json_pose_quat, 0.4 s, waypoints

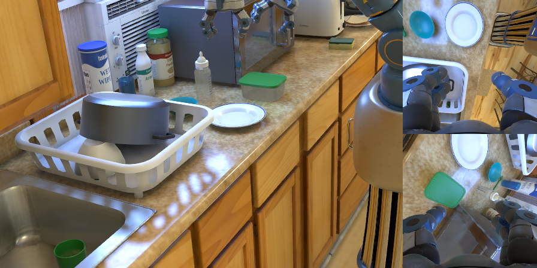R 529 -128 261, 43 31 -85, 66 53 53, 75, tips 0 -50 116, 15 48 117, -15 48 117. L 521 172 323, 0 0 -100, -98 -18 0, 67, tips 0 46 116, 15 -44 117, -15 -44 117. Camera -272 1563 771, 49 -76 -43, -86 -51 -8
{"right": {"position": [0.529, -0.128, 0.261], "rotation": [0.131, 0.416, 0.866, 0.244], "gripper": 0.075, "thumb": [0.000, -0.050, 0.116], "index": [0.015, 0.048, 0.117], "middle": [-0.015, 0.048, 0.117]}, "left": {"position": [0.521, 0.172, 0.323], "rotation": [0.002, 0.768, -0.640, 0.000], "gripper": 0.067, "thumb": [0.000, 0.046, 0.116], "index": [0.015, -0.044, 0.117], "middle": [-0.015, -0.044, 0.117]}}

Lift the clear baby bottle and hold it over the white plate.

{"right": {"position": [0.563, -0.081, 0.218], "rotation": [0.116, 0.643, 0.657, 0.376], "gripper": 0.066, "thumb": [0.000, -0.047, 0.116], "index": [0.015, 0.046, 0.117], "middle": [-0.015, 0.046, 0.117]}, "left": {"position": [0.545, 0.160, 0.309], "rotation": [0.000, 0.491, -0.871, 0.000], "gripper": 0.037, "thumb": [0.000, 0.026, 0.112], "index": [0.015, -0.028, 0.115], "middle": [-0.015, -0.028, 0.115]}}
